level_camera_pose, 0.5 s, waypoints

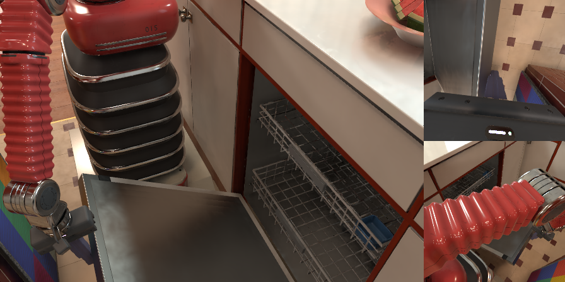R -305 823 464, 17 98 7, -91 18 -38, 0. Camera 1242, 0 68 74, 100 0 0
R424706366517598507409518462000

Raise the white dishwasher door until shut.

R442681373529595513413532463000
